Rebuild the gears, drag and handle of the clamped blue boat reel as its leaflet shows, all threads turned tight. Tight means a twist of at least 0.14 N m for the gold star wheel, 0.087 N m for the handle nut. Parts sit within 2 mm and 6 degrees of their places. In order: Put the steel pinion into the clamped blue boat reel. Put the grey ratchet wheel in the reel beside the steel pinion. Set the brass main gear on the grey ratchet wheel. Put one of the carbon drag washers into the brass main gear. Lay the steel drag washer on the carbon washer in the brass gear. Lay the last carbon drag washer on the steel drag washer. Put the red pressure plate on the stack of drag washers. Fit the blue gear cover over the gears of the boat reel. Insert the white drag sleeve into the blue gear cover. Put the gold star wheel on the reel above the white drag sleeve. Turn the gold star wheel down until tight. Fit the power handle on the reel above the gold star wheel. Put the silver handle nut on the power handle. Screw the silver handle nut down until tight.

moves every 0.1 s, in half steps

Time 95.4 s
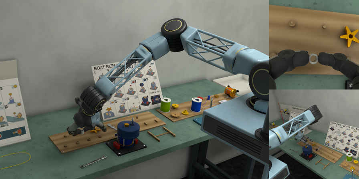C523 R454717617477585547581490558013t500480658i530603672m500516660r470606671e557598641

R594450505499440501500r500495502
R595450504497438500500
R594450505499438499500
R594450505499438499500
R594448505499438499500e631412523
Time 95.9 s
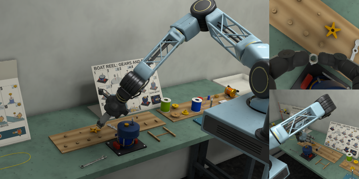C523 R481702618454585525532490594013t500480658i530600673m500516660r470600673e589575655

R592448506497438500500e626404508
R587452507497442500500
R579456506499448499500
R564466505499456499500e557412468
R543482504497468500500e533444476
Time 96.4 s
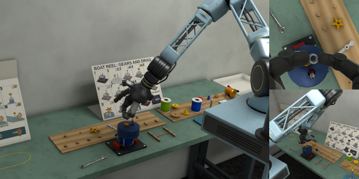C523 R503690618448585500483489598013t500480658i530600673m500516660r470600673e615550652

R523494505497482500500e508466483
R507500504e497480489
R500500500500498500500e494492495
Re497496497
hold
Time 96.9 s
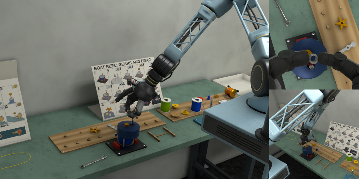C523 R506690619448585495475490596013t500480658i530600673m500516660r470600673e616546650

R504504501
R514508505
R524512509
R526514510
R519518506
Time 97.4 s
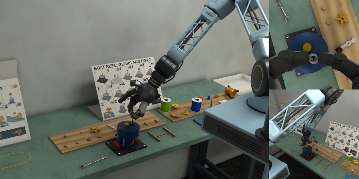C523 R510692620448585495475490596013t500480658i530600673m500516660r470600673e620548651

R509520503
R501520501
R500522500
R501524499
R500530500e505540518
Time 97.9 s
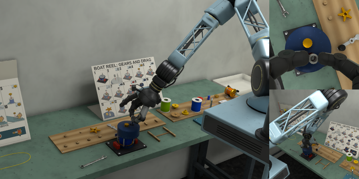C523 R512698621448585495475490596013t500480657i530600673m500516660r470600673e622555655

R500534500e504546520
R499532501e501542517
R500524500t500501499m500497499e502530513
Rt500501500m500499500e505516507
R501502501t500499500m500501500
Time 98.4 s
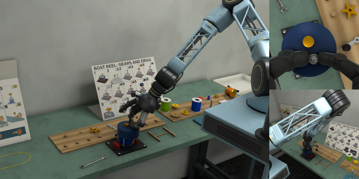C523 R511704621448585495475490596013t500480657i530600673m500516660r470600673e622564659

R501502501
Rt500498501m500501500
Rt500497501m500502500
Rt500494501m500505500
Rt500492501i500512493m500506500r500512493
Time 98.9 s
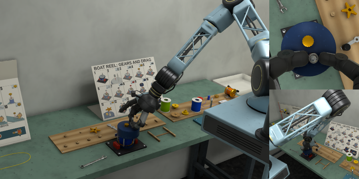C523 R512704621448585495475490596016t500479657i530600673m500518660r470600673e622564659

Rt500492502i500518489r500515491
Rt500492502i500518488r500515491
Ri500514490r500512492
Rt500494503r500510492
Ri500505496r500507494
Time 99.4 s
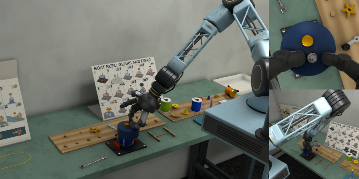C523 R512704621448585495475490596027t500473656i530620660m500523660r470619662e622564659

Rt500496503i500503498
Rt500497503i500502498
hold
Rr500501499
R499494499t500493503i500504496m500504500
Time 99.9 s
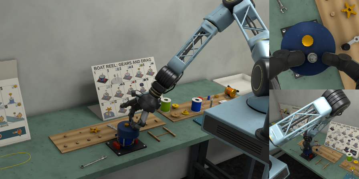C523 R512704621448585495475491596028t500472657i530621660m500523660r470624657e622563658

R499476499t500488503i500505496m500508500
R497456500500498500500t500490501m500508500e499452480
R494444500501496499500t500497499i500504496e486424465
R489444503503494497500t500502498i500501499e464406450
R486464503503490494500e446418447
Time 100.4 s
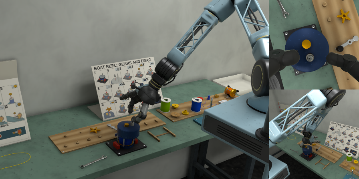C523 R511695621449586494473490596045t500463659i530624657m500531660r470625657e619548651

R485486505503490494500e440438453
R483496506504490496500
R485498508504488496500
R483496506503488494500
R483496506504490496500
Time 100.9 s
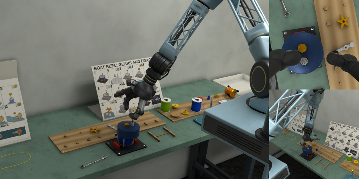C523 R507691623454588491462489592043t500465658i530624657m500532660r470625657e601533637

R483498506504490496500
R486498506504490496500
R479496508505490494500
R478502506505488494500
R475506509507486493500e421490438
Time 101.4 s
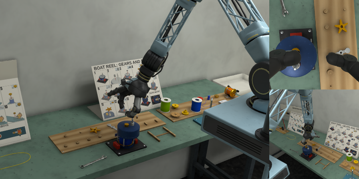C523 R501691625458590490452487587043t500465658i530624657m500532660r470625657e581525620

R476510511505484491500e429498447
R475510509505484491500
R476512508507486493500
R475512509507484493500e452514469
R465518514508476488500e441524464
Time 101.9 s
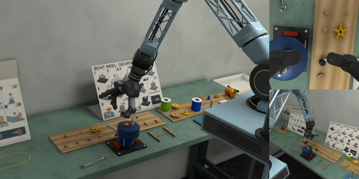C523 R495694627466594489439487578043t500465658i530624657m500532660r470625657e565527609

R450524519511468485500e426536459
R437530521514462483500e419546461
R430532525516456480500e413558455
R426538530518452478500
R423544527518452478500
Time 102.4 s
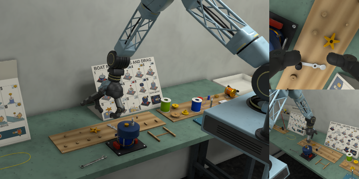C523 R479702634487599491413492548043t500465658i530624657m500532660r470625657e543541599

R430550522516456482500
R450558516512466487500
R469562512510478493500
R480566506507488495500
R492562503
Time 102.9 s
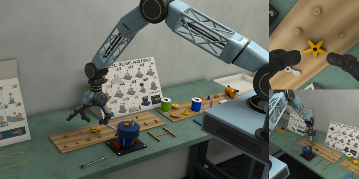C523 R467716638500600499403500523043t500465658i530624657m500532660r470625657e528562593

R497550500
R500532500
R503516500
hold
hold
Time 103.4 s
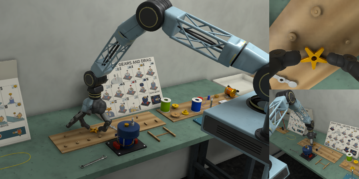C523 R466726639500600500402500522043t500465658i530624657m500532660r470625657e526568594

R500498500
R500498500500498500500
R500500500
R500508503
R500518506500498500500
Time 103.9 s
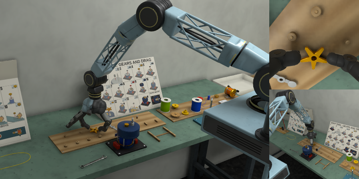C523 R466726639500600500402500521043t500465658i530624657m500532660r470625657e526569594

R500524506
R501524501t500503500m500499500
R501514499t500506500m500495500
R500504500t500506500
Rt500505500m500495500
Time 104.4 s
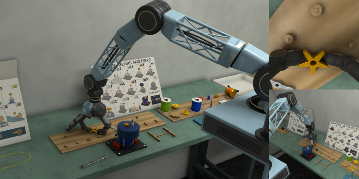C523 R466730639500600500402500520036t500470658i530624657m500529660r470625657e525572596

Rm500495500
Rt500503500
Rm500496500
Rt500503500m500496500
Rt500503500m500496500
Rt500499500m500500501
Rt500500499i500499501m500498499r500499502
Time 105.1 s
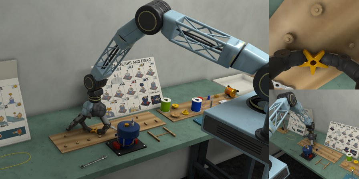C523 R466730639500600500402500520025t500473658i530624657m500522660r470625657e525572596

Rt500502499i500495504m500495498r500495505
Rt500504498i500493506m500494497r500493506
R501486499t500504499i500493506r500491507
R501466499t500505499i500492506m500494498r500492507
R500444500t500503499i500492506m500496499r500492506
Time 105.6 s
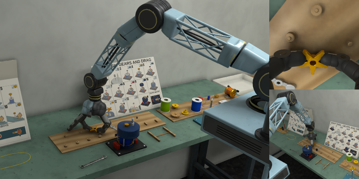C523 R466727639500600500402500520023t500474657i530617664m500521659r470616664e526570595

R501430501t500502500i500492506m500498500r500492505e511450485
R501424501500502500500i500493505r500494504e514444483
R504424498499504499500i500497502e516444482
R515426492499512499500i500501499r500497501
R531432488500524500500i500502498m500497499r500498501
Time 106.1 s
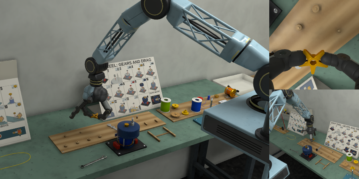C523 R467710639500600500403500523024t500474658i530608670m500521660r470608670e530554591

R553442481500542500500i500500499
R577454473499558499500i500497501m500496498r500499501
R588466467500568497500t500503499i500494504m500495498r500496502
R592472465500572497500i500492504m500494498r500494503
R592474465499572499500t500504498i500492505m500494497r500494503
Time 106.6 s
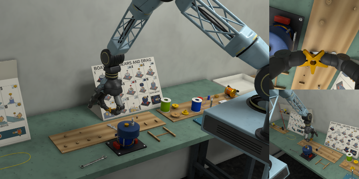C523 R487696631499600500429499571023t500474658i530605671m500521659r470603672e537536580

R592476468499572499500i500493504m500493497r500494503
R594476467500572497500i500494503r500494503
R592476465500570497500t500505498m500493497e522458452
R584480469499564499500i500497501e520464461
R571486473499554499500e516474471
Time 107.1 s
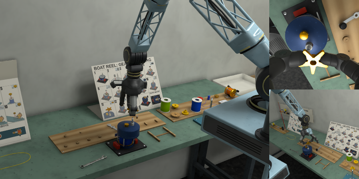C523 R512690622499600500488500599023t500475657i530596676m500520659r470596676e545523570

R546502486500536497500
R521520492500518497500
R506520497
Rt500503499i500499500m500495498r500499500
Rt500502500i500502499m500497500r500502499
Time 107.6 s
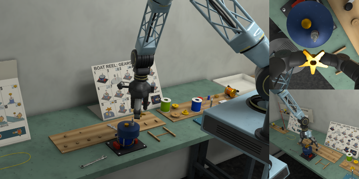C523 R518692620500600500506500600023t500475657i530595676m500520659r470595676e545522569

Ri500506497m500497499r500506497
Ri500509496r500509496
R489504500i500508496r500508496
R476506502
R465508503i500504498r500504498
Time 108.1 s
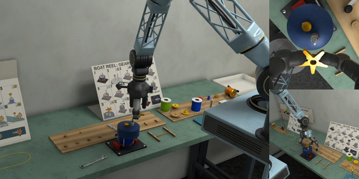C523 R516692620500600500506500600023t500474658i530604672m500521660r470604672e543524569

R465508503
R477512501
R489514500
R497516500
R500516503
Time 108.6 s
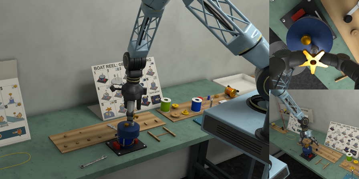C523 R510695621501600500505500600023t500474658i530607670m500521660r470607670e540528568

R501516501
R500518500
R500518500
R500516500m500497499
R500510500t500501500m500499500
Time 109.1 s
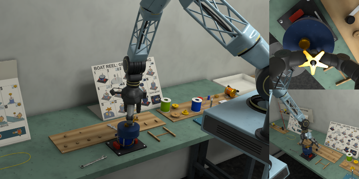C523 R511701621500600500506500600023t500474658i530607670m500521660r470607670e538531571

Rt500499500m500500501
Rm500501500
R500502500t500498500
Rm500501499
Rt500497500m500502500
Rt500496500m500504500
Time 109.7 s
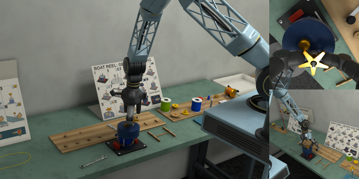C523 R511701621500600500505500600028t500472658i530607670m500524660r470607670e538531571

Rt500497500
Rt500499500i500503498r500503498
R500498500t500501500i500510493r500510493
R500484500t500498500i500514490m500504500r500513490
R500466500t500494500i500513490m500507500r500513490
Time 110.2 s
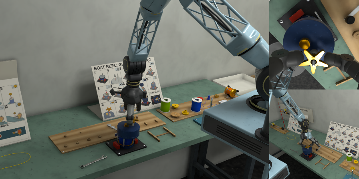C523 R510700621500600500505500600034t500470658i530615665m500527660r470614665e538530571

R501458499t500491504i500509493m500510504r500509493
R501462496t500489509i500505496m500511509r500506495
R501474493t500489513m500510513
R500488492t500488515i500501499m500511514
R498496490t500488510m500511509
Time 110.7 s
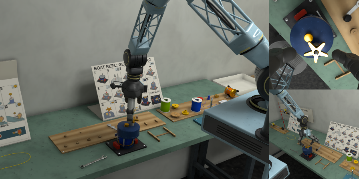C523 R511692619500600500505500600069t500453673i530624658m500545675r470624657e542525566

R498498490t500488506m500511505
R500500489t500489501m500511501
R501500490t500489500m500511500
R501500490t500489499m500511500
R500500489t500491499m500509500
